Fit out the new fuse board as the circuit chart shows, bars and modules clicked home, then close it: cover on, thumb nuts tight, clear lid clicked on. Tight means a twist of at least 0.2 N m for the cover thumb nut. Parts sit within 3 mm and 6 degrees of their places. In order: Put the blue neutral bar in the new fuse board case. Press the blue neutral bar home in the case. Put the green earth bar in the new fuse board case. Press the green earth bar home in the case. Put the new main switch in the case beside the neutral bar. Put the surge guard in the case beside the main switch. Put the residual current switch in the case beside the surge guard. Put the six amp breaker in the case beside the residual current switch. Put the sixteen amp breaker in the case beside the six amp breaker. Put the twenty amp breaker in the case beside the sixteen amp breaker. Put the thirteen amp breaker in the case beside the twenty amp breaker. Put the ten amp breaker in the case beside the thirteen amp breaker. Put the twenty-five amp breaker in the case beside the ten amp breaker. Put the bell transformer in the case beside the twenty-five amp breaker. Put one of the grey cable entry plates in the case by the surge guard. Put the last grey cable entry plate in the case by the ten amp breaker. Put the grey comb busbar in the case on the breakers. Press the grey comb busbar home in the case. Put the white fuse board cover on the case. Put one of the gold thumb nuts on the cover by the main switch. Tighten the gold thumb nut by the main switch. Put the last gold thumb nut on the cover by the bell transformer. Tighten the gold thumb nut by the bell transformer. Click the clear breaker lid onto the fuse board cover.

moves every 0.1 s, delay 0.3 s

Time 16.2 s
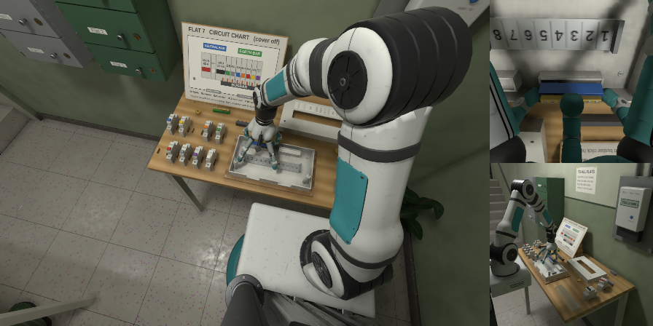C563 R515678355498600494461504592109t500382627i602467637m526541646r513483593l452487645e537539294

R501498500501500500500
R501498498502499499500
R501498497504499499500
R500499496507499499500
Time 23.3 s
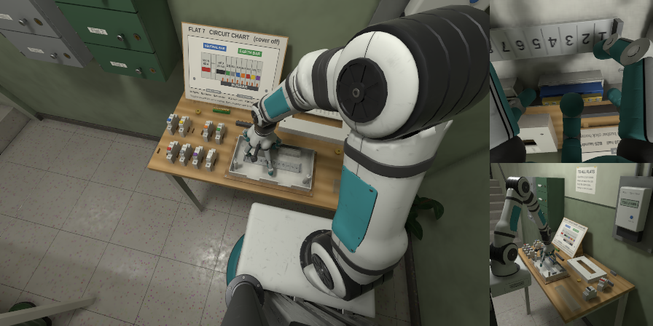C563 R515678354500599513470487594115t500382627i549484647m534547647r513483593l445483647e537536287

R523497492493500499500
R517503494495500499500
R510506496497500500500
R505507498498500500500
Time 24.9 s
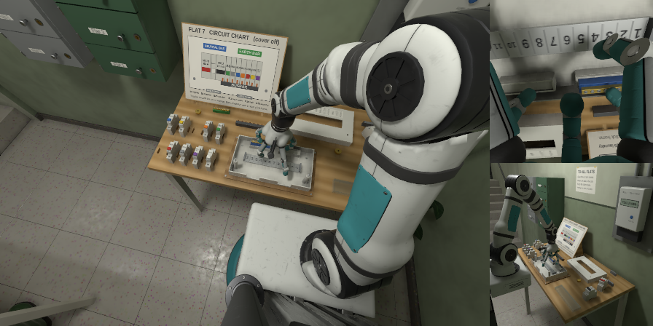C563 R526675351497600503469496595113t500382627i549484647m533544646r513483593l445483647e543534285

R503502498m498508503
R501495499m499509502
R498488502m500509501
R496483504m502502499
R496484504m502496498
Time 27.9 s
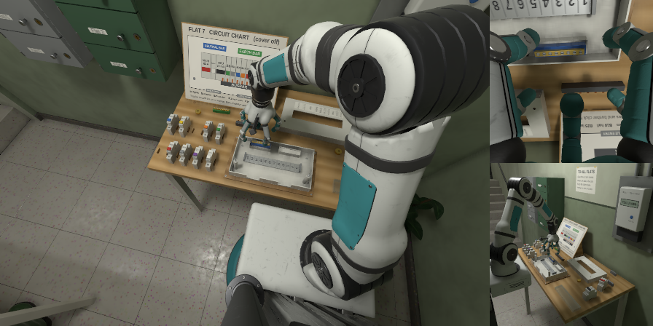C563 R511664366500600499466501594080t500435647i562480647m534547647r513483593l445482647e538537289

R464502536501498501500
R463503536501497501500
R464503536
R464507535500498500500
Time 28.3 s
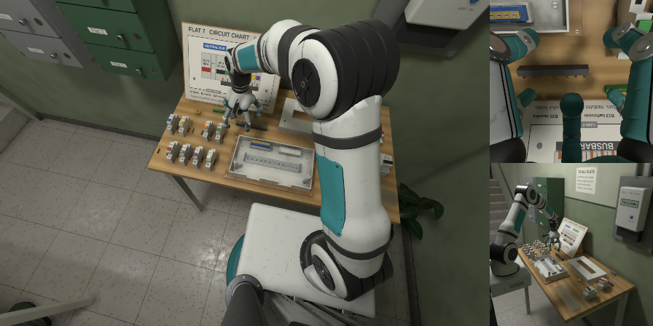C563 R494665383500600499463501593080t500435647i562480647m534547647r513483593l445482647e529547302

R467512533500497500500
R477519523
R488523511
R496520504
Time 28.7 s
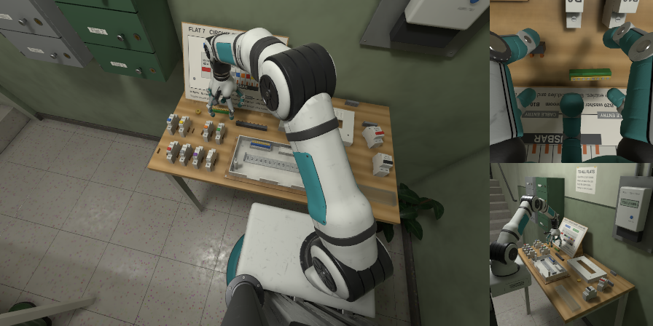C563 R478668399501600499460502592080t500435647i562480647m534547647r513483593l445482647e520562314

R500513500
R501506499
hold
hold
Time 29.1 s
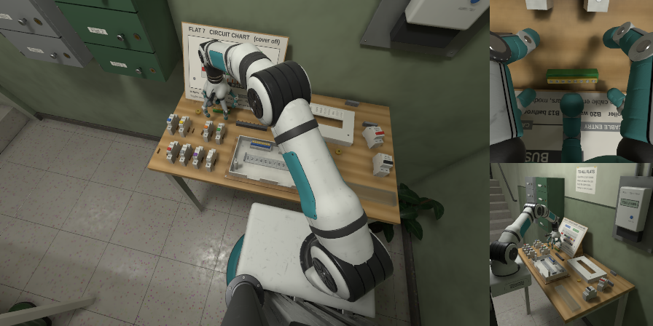C563 R473678404501600499459501591080t500435647i562480647m534547647r513483593l445482647e516575320

hold
R501504499501499500500
R500509499501498500500
R500512499
R500512499
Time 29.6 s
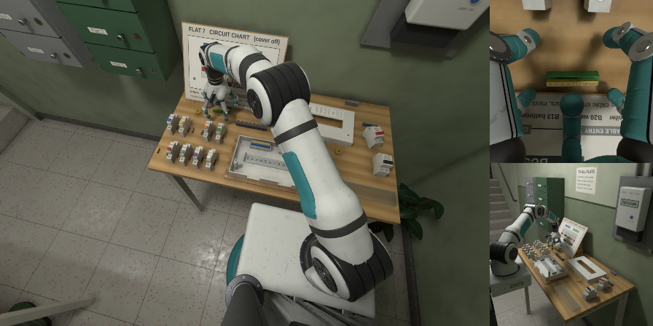C563 R473679404500600499459501591080t500435647i562480647m534547647r513483593l445482647e516575321

R501511499
R501508499
hold
hold
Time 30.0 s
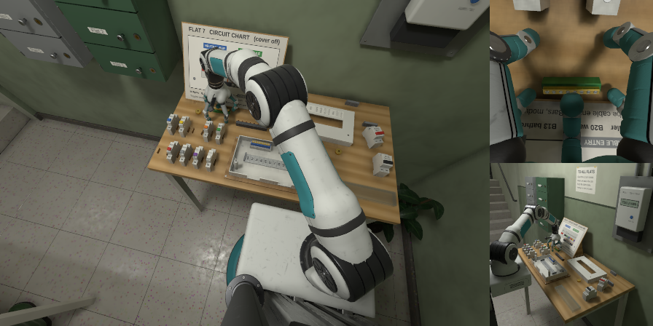C563 R473684405500600500457500590080t500435647i562480647m534547647r513483593l445482647e515578322

hold
hold
Rm494491500l510503500
Rm492490500l512504500
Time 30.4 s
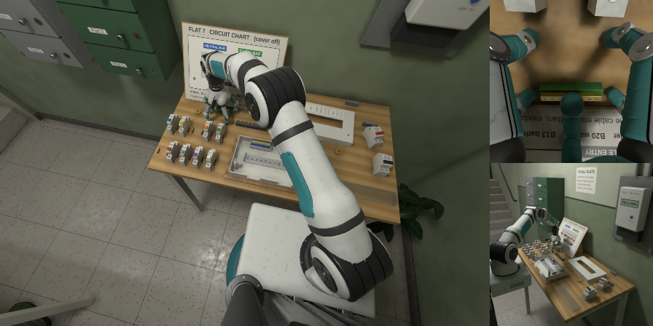C563 R473686405500600500457500590080t500435647i562480647m534547647r513483593l445482647e515579322

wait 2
Rm495494499l507502500
Rm493491498l511504499
Rm491489497l513505498
Rm489487496l515507497
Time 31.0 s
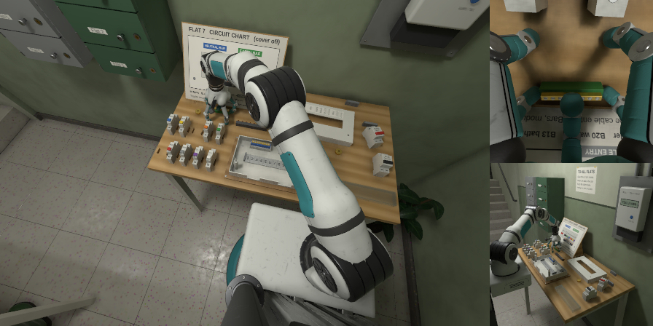C563 R473686405500600500457500590074t500435647i562480647m529540647r513483593l454485647e515579322

Rm487486495l516508495
Rm484486495l517510495
hold
hold
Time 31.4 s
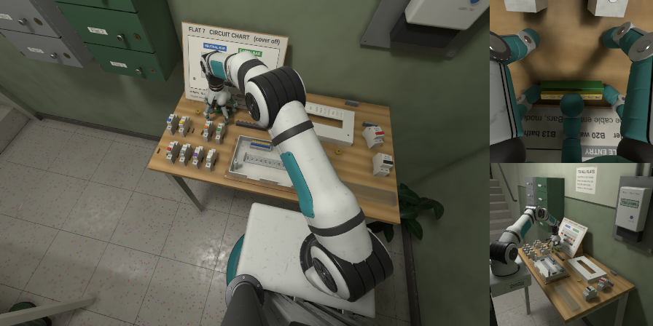C563 R473686405500600500457500590073t500435647i562480647m529537647r513483593l456484647e515579322

R501487498
R501475498
R503463497
R509459493
R522466483499500501500
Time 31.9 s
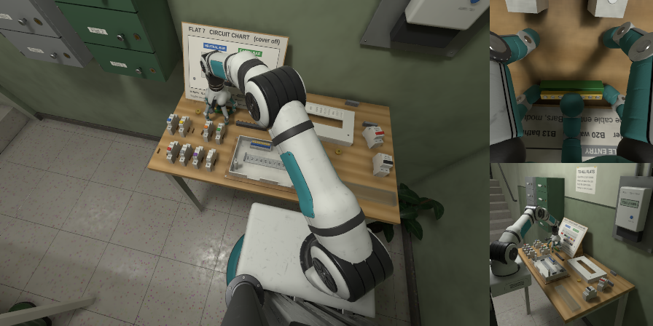C563 R473685404500600500457500590073t500435647i562480647m529537647r513483593l456484647e515578322

R534478473498501501500
R541490468498501500500
R543497467498500500500
R543501466497500500500
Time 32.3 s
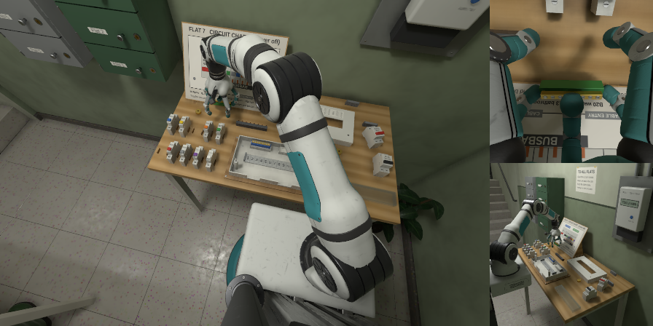C563 R478670401500600500457500590073t500435647i562480647m529537647r513483593l456484647e519566316

R543501466497501500500
R543501466498501500500
R544501466498501500500
R544501466497501500500
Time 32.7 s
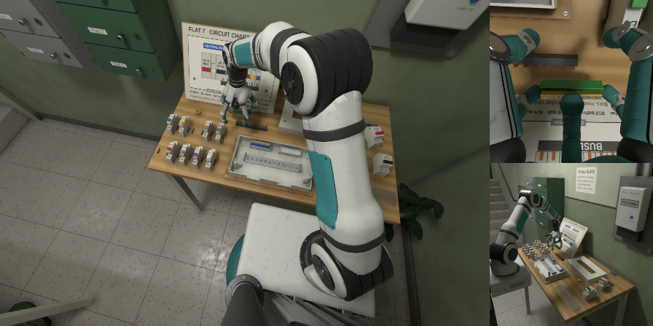C563 R495668387499600497458502591072t500435647i562480647m529537647r513483593l456484647e528552307

R543501466
R543501466498501500500
R543501465497501500500
R543501466
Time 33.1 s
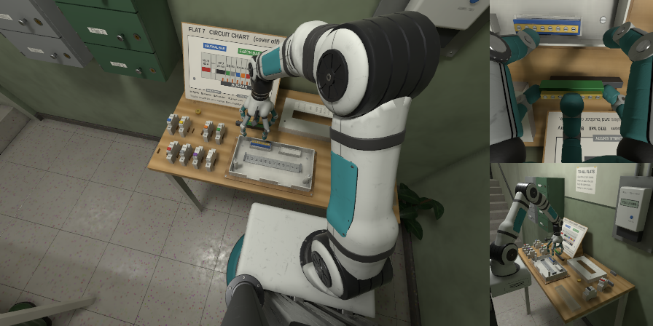C563 R514669372498600494460505591072t500435647i562480647m529537647r513483593l456484647e537542299

R542502467498501499500
R535506473498501499500
R526510480498500500500
R514512489
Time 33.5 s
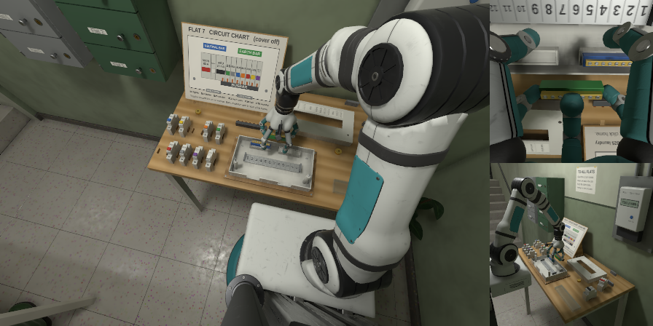C563 R533670357497600491460507592072t500435647i562480647m529537647r513483593l456484647e545536290

R505512495
R501507498
R501501499
hold
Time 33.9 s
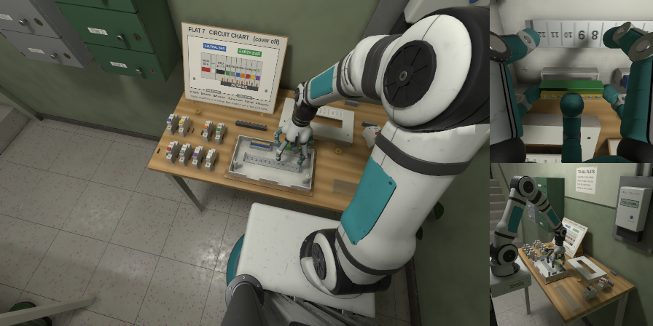C563 R544674348497599489461509592072t500435647i562480647m529537647r513483593l456484647e549535288

R501498499500501500500
hold
hold
hold
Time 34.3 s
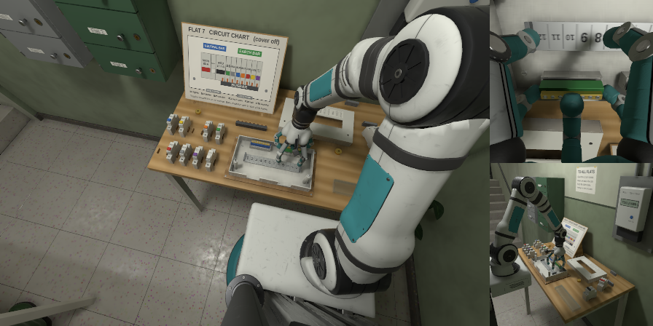C563 R544676348497599489461510592072t500435647i562480647m529537647r513483593l456484647e549536289

hold
R501501499499499500500
R501503501497499502500
R501504501497499502500
R501503500
R501502500
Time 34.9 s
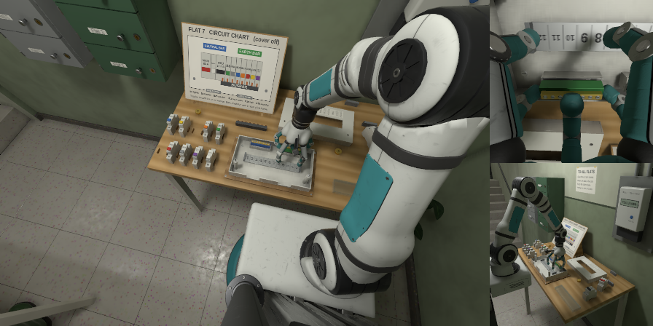C563 R544676348497599487461511591072t500435647i562480647m529537647r513483593l456484647e549536290

R501501500502500500500
R501501499504500500500
R501501498508500499500m495499500l502504499
R500502497509500498500m493499499l503507498
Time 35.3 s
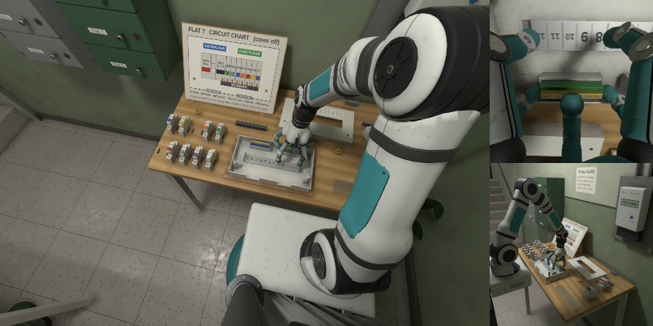C563 R544678349496599485460512591072t500435647i562480647m529537647r513483593l456484647e549537293

R500502497508500498500m490498498l503510497
R500501497506500499500m487495497l505512497
Rm486493496l508513497
R501500500501500500500m486489496l511513498
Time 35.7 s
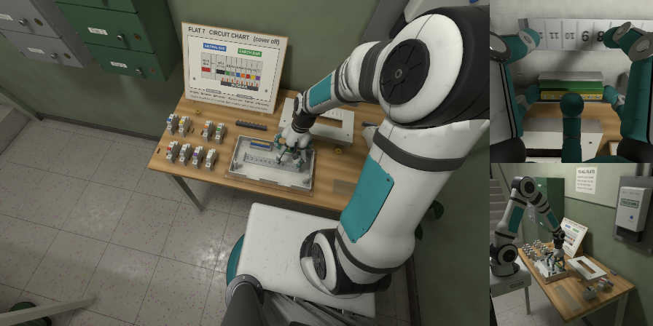C563 R544679349498600496460503592073t500435647i562480647m529539647r513483593l455484647e549536289

hold
hold
Rm507510500l488496500
Rm510515499l485495499
Rm511516499l485495498
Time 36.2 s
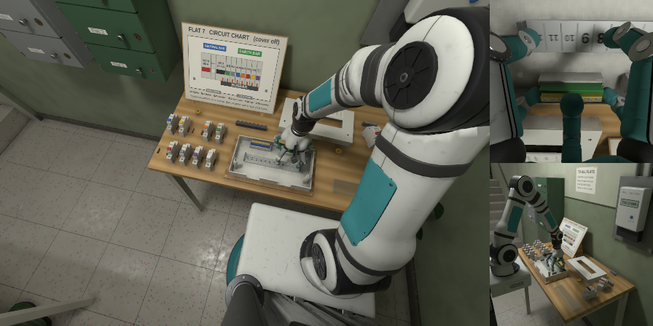C563 R544679348499600500461499592073t500435647i562480647m527540647r513483593l454487647e549535287

Rm506508499l492496499
Rm500497500l501499500
Rm497493501l505501501
Rm497493501l506501501
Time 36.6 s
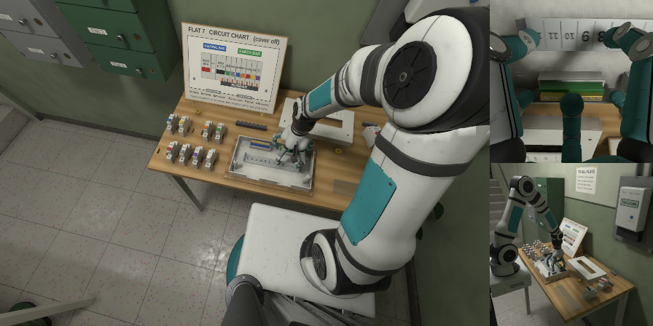C563 R544679348499600500460499592084t500435647i562480647m536553646r513483593l441482646e549535287

hold
Rm499498500
hold
hold
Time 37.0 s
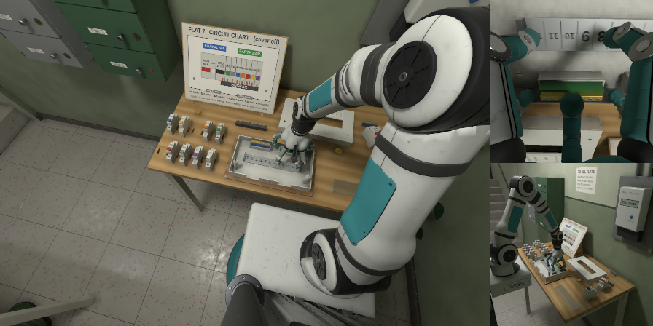C563 R544679348499600500460499592080t500435647i562480647m534548647r513483593l444482646e549535287

R501489499
R504479498
R514475494500500499500
R524478491
R528489490
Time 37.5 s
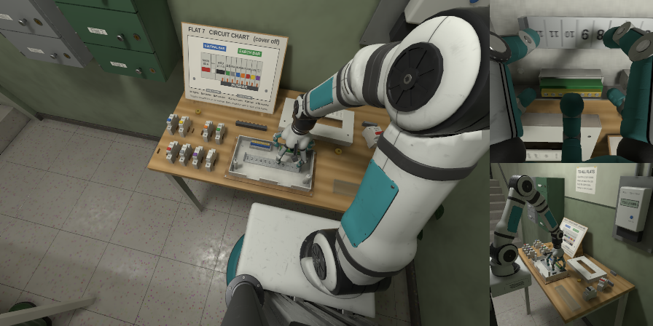C563 R544676348499600500460499592079t500435647i562480647m534547647r513483593l446482646e549534285

R526501490
R517508493
R508510496
R503510498
